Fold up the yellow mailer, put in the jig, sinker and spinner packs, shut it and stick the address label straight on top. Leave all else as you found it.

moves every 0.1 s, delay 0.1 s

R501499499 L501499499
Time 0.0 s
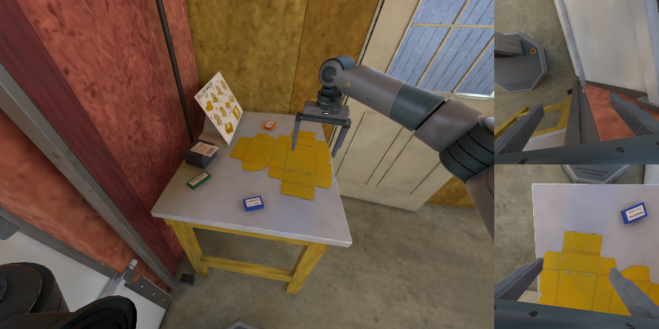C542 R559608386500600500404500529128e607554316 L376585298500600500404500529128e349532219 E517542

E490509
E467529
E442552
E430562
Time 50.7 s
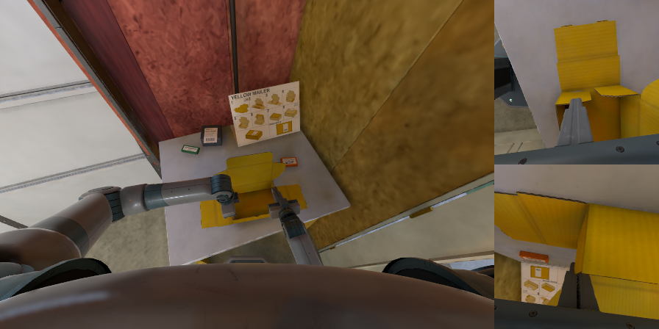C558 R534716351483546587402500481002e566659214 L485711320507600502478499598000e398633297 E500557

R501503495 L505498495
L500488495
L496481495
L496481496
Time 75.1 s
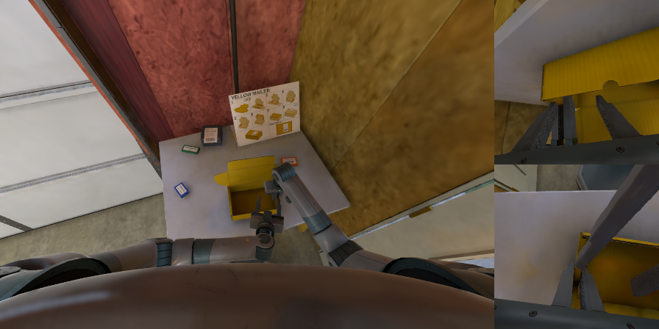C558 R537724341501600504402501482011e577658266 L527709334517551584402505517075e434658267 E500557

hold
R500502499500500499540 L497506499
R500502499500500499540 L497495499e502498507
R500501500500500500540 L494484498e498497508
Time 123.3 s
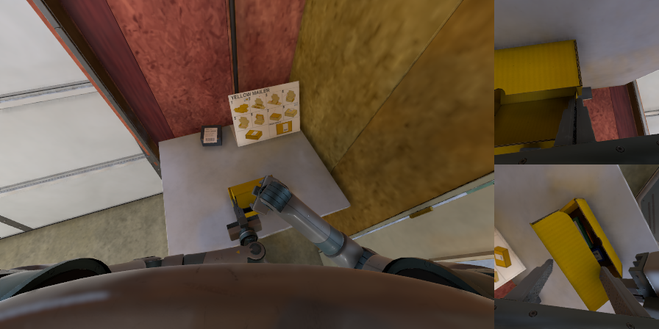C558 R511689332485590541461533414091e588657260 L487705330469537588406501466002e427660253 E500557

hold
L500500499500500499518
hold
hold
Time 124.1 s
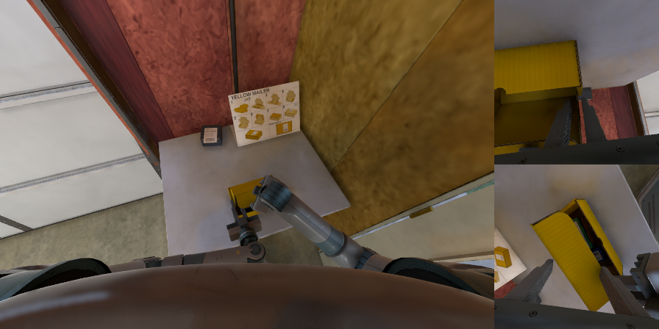C558 R512688332485590541461533414091e588657260 L487704329469537588406502466020e427660253 E500557

L515480451
L505479447e501503458
L483484452e484499450
L464492473497499499500e467495457
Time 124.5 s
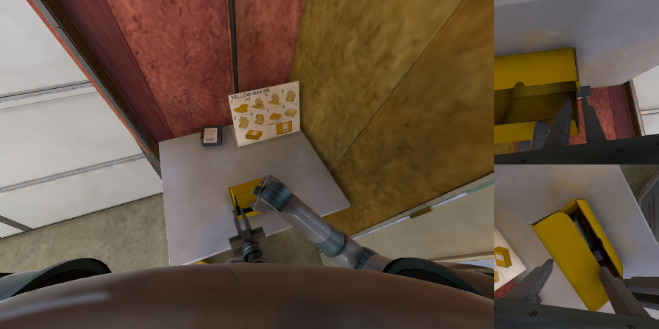C558 R512688332485590541461533414091e588657260 L490699315469538587406502466020e428661244 E500557

L456500499490500497500
L463503519485500495500
L474504527483501495500
L484504527484501495500
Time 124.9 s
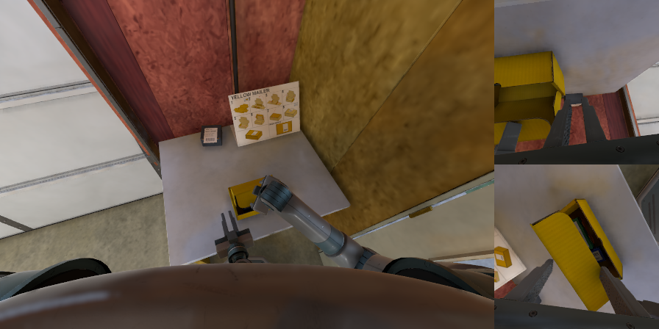C558 R512689332486590541461533414091e588657261 L478699314471548582406502466020e418659235 E500557

L490504525485501496500
L491504523486500496500
L491503523487500496500e492497524
L491503523487500495500
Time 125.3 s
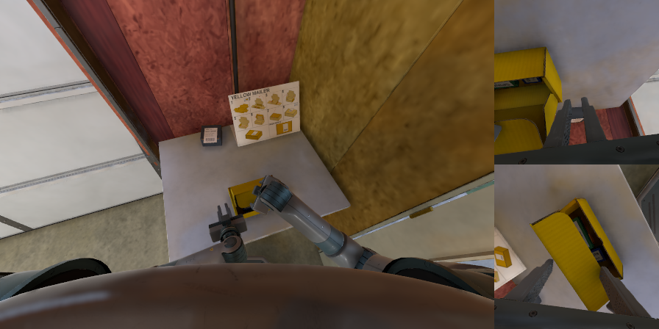C558 R512689332485590541461533414091e588657260 L474700322474563573406500466020e413658241 E500557

L491503523486501495500
L492503523486501495500
L492503523486501496500
L492504522486500496500
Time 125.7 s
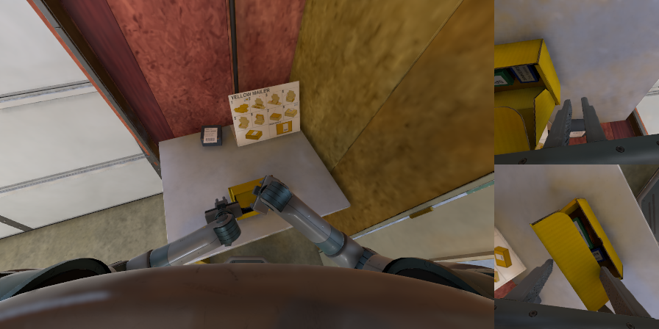C558 R512688332486590541461533414091e588657260 L471701330479575562406501467020e410657249 E500557

L492503522486500496500
L494505526485500495500e498493534
L496508533482501494500
L498513539478501493500
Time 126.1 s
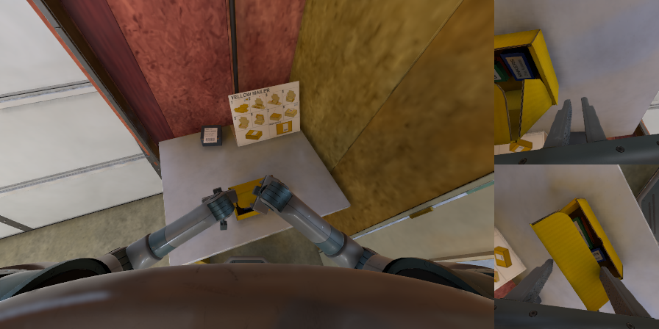C558 R512688332485590541461533414091e588657260 L468703338483585549406500467020e409655257 E500557

L500515542476501492500e509485557
L502515539477500492500e511483555
L503512534481500493500
L503508523486500494500
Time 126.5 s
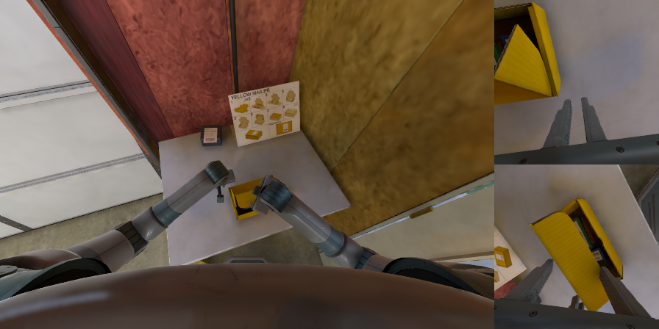C558 R512688331486590541461533414091e588657260 L468709352490596526405499468020e412651274 E500557

L501503512
L501500504
hold
hold
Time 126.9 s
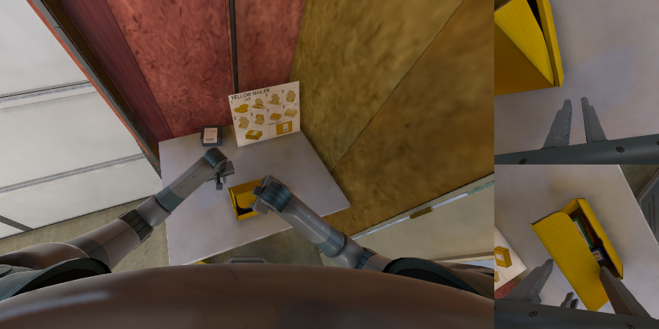C558 R512689331485590541461533414091e588657259 L468710356495599516405500468020e414648282 E500557

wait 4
L501499499
hold
hold
L512502502500500500540
L525505505
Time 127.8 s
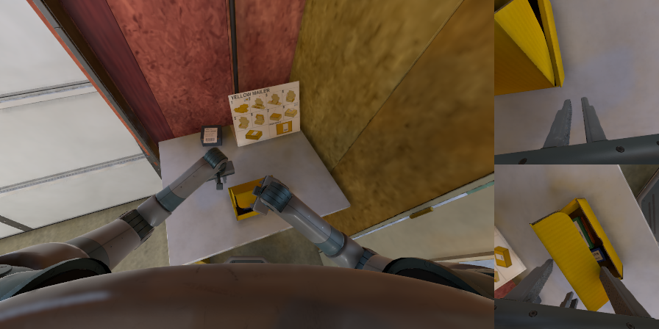C558 R512689331486590541461533414091e588657259 L469710356495598516405500468020e415648283 E500557

L541509507
R500501499 L548511506
R501506498500500501500 L543510498
R502513498499500502500 L532507491
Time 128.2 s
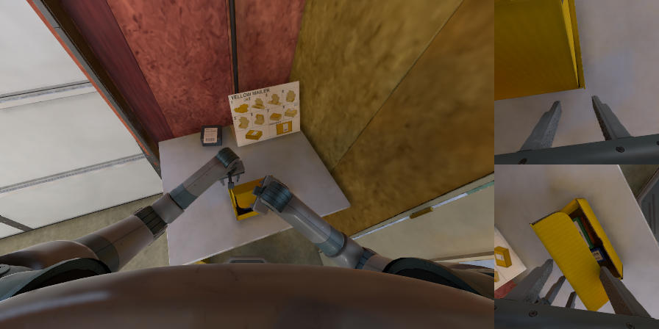C558 R512689331486590542461534414091e588657259 L481714359495599516405500468060e424649286 E500557

R502521499499499503500 L517504490
R501525501498499505500 L507501493
R499525503498499505500 L502500497
R499522503498499506500 L501500499500500500500
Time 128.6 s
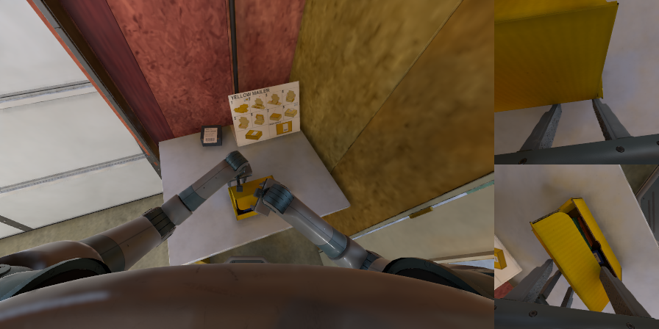C558 R512695332482590540461531413091e590657258 L487715357494598517405500468060e430650286 E500557

R499518502498499506500
R500515500498499506500
R501512497498499506497 L500499498
R502511495498499506509
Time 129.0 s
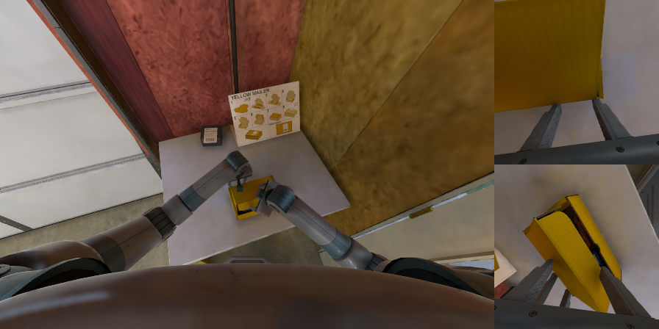C558 R512700332476589538461527412091e594656256 L487715357494598516405500468060e431650286 E500557

R502511493497499506500
R502511492497499506500
R502512493497499508500
R502513493496498510500
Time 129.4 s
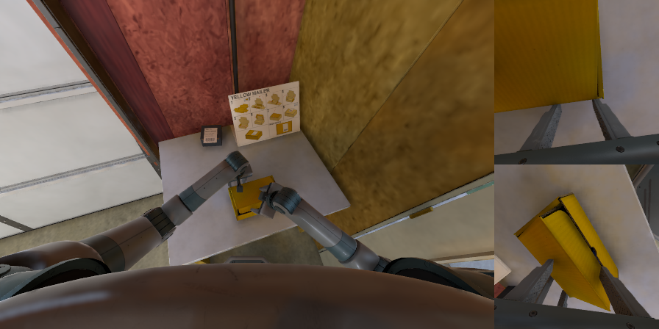C558 R512704331469588536461523411090e598655253 L487715356494598516405500468060e430650285 E500557

R501513494496498511500
R501514495496498511500
R501515497496498510500
R501514499496499509500
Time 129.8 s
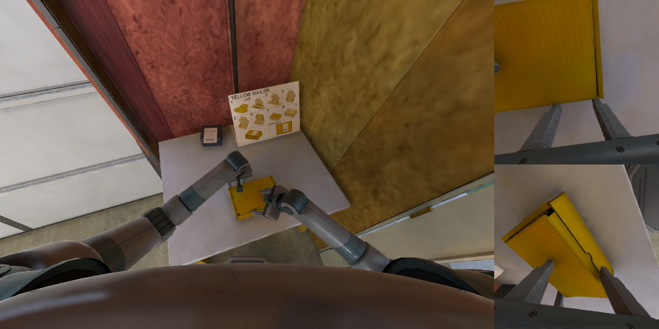C558 R513708329458585532461515409090e603653251 L487715356494598516405500468060e430650285 E500557

R501510499
R500505500498500503500
hold
hold
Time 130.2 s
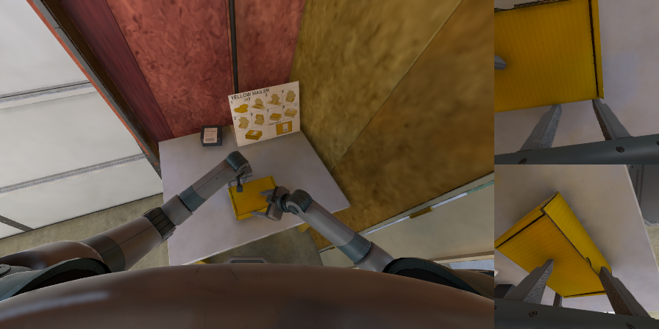C558 R513711329452583529462510408090e607651251 L487715356494598517405500468060e430650286 E500557

hold
R500489500 L500488500500500500492
R501476501499501500500 L499474500e495496507
R508464507498505500500 L497458503501498498500e492494509
R516462514497511499500 L494452506503496496500e488494508
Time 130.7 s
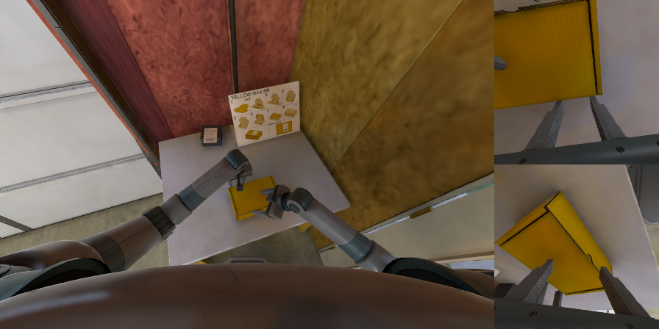C558 R513707329452583529461509408090e607651251 L487711356495598517405500468052e430650286 E500557

R525472522495517498500 L490462513505492492500
R531484529493521497500 L485479520507489488500
R535494532492523496500 L482493525509486486500
R538498534492523496500 L480498528510485485500
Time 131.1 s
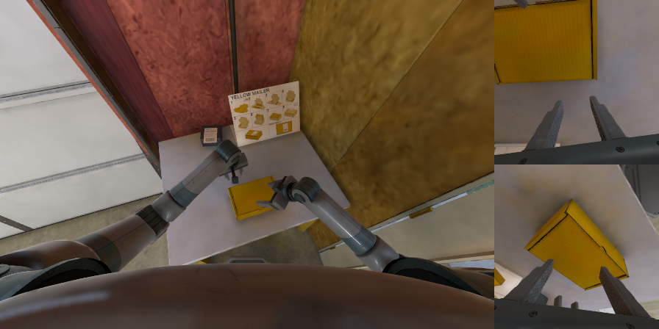C558 R521698337459586532445505417090e607651254 L484700361502598522409511460052e425649287 E500557

R538500534493524496500 L480499528510485484500
R538500533493524496500 L480498528511485484500
R538499533493524496500 L479498527511486484500
R538499532492524496500 L479497527511485485500
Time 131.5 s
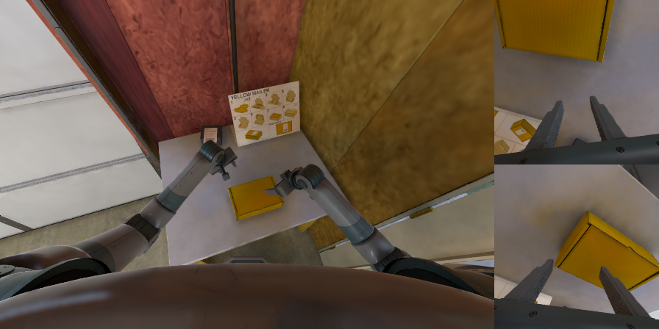C558 R534698348472590533425501434090e605651259 L477699370514593534421531448052e419650280 E500557

R538499532492524496500 L479497528510485485500
R536499531493524497500 L479498528510485485500
R533499528494521497500 L479497528511485484500
R527499522495517497500 L478497527511485484500e494504484
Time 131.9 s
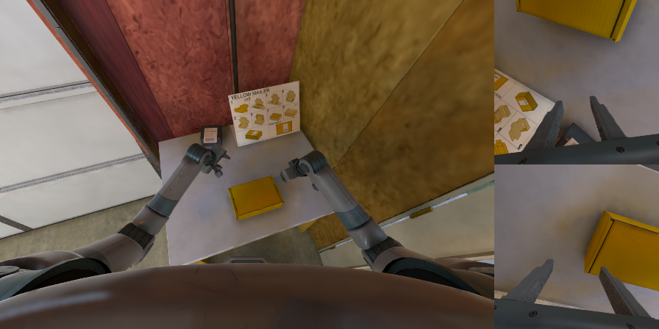C558 R546698359484594531410499457090e601651266 L471699380523585548437550440052e416652274 E500557

R517499514497511498500 L478497527511485484500
L478497528511486485500
L477498529511485485500
L477498530510485485500
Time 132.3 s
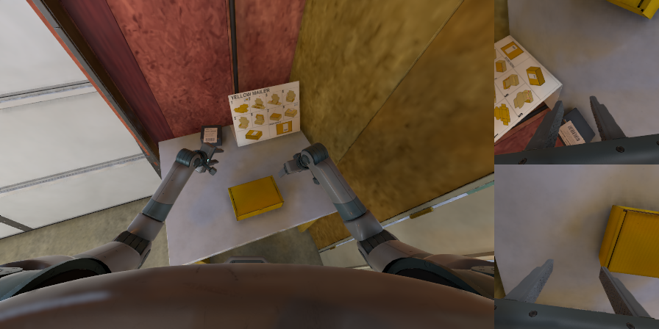C558 R552698364490595529405499469090e598650271 L464698389528574561458567439052e415654268 E500557

L476501531510485485500
R500499499 L475502534510485485500
L473503536511485485500
L474503536511485485500
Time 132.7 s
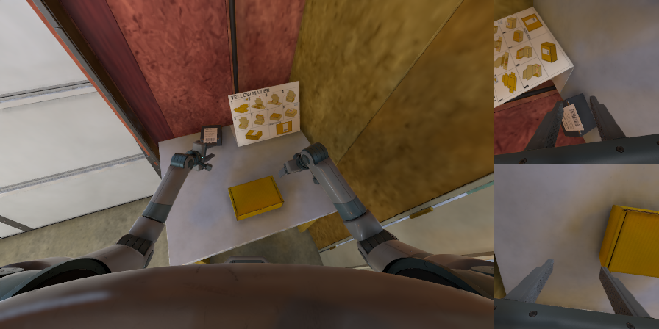C558 R552698364490595529405500469090e598650271 L456699400528561574481579442052e417655267 E500557

L476503531509487487500
L481503525507489489500
L488502515
L494500507
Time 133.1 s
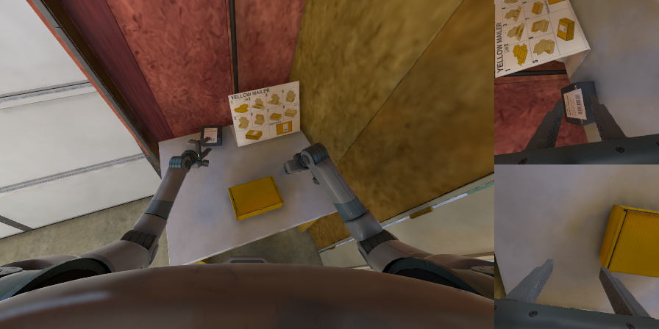C558 R552698364490595529405500469090e598650271 L448700410525549583501586449052e420655270 E500557

L498498501501499499500
hold
L500499499
hold
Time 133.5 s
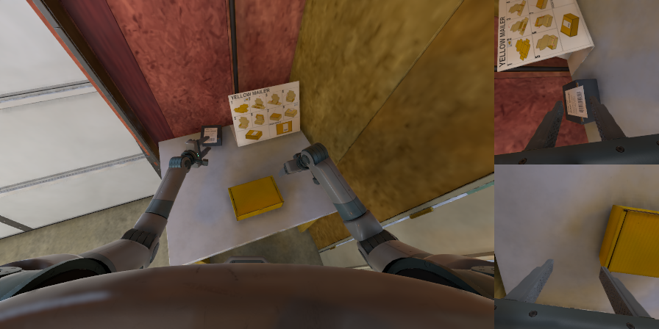C558 R552698364490595529405500469090e598650271 L447700411525548584504586450052e420654271 E500557

hold
R500499499500500500460 L500504508
R500499499500500500460 L500510516501500500500
R500499499500500500468 L500514523
L499515524
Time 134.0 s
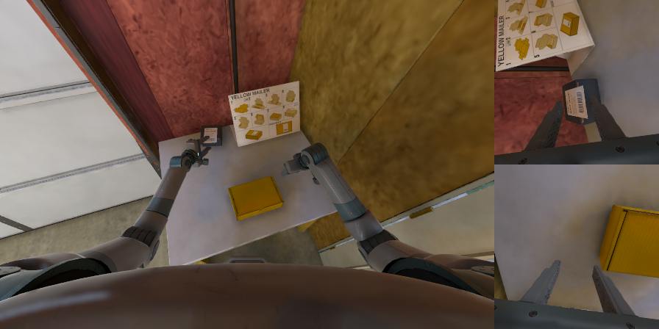C558 R552698364490595529405500469050e598650271 L447702414525548584504587450052e420653273 E500557

L498513523
L498511519
L498507512
hold
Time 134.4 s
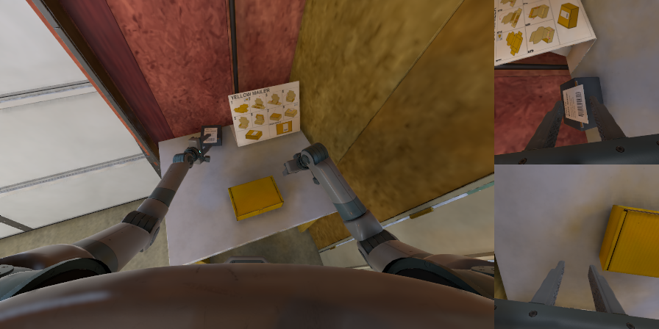C558 R552698364490595529405500469046e598650271 L447707421525547585504587451052e419649283 E500557

L499500501
hold
hold
hold
L500498499500500500460
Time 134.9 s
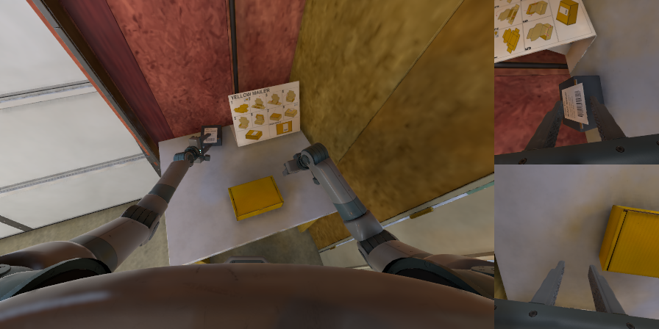C558 R552698364490595529405500469046e598650271 L446708423525547585504587450052e419647286 E500557

L500498499500500500460
L501498499500500500469
hold
hold
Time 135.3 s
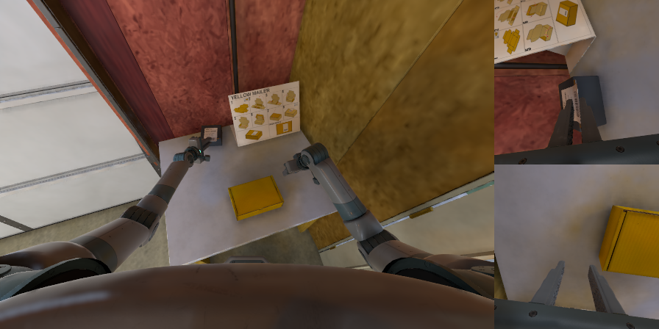C558 R552698364490595529405500469046e598650271 L447708423525547584503587450004e419648286 E500557

hold
Le496497506
Le490493508
Le486491510
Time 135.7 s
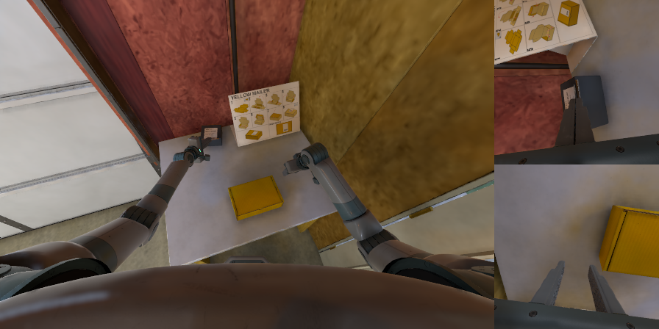C558 R552698365490595529405500469046e598650272 L446707423525547585503587451000e418647287 E500557

Le486490511
Le487490511
Le488490511
Le489490511
